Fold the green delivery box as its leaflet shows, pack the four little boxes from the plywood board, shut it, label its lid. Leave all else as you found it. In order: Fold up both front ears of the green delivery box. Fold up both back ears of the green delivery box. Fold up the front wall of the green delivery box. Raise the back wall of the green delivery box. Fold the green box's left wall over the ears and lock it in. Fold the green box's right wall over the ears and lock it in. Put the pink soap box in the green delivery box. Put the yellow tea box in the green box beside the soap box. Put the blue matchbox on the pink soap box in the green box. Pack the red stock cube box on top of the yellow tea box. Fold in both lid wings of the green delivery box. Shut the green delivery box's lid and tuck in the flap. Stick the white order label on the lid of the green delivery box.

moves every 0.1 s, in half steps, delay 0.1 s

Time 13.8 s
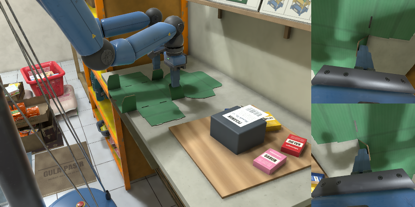C529 R513623502500600499463501593000e456564446 L497623541500600501463499593000e419560524

R487562530 L512560467
R494540513 L505540485
R498508502 L501508496
R503472494 L497472508
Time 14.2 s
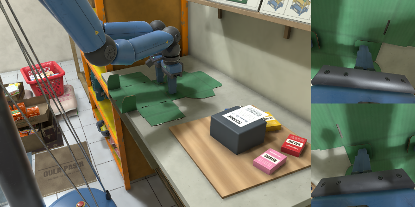C529 R511631506500600499463501593000e456563449 L499631536500600500463500593000e421559523

R506444487 L496444513
R504426489 L496426511
R499424496 L490422500
R498450500 L454452482
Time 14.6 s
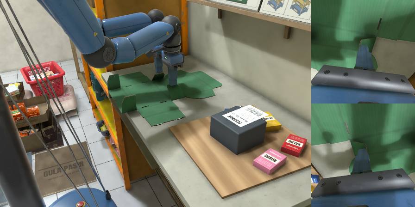C529 R512617504500600500463500593000e456564447 L497617538500600500463500593000e419560523

R498484502500496500500 L416488468500502500500
R490504509500478500500 L401506463502506500500
R483512515500460500500 L408506466504514499500
R485516514500448500500 L427506473509532497500
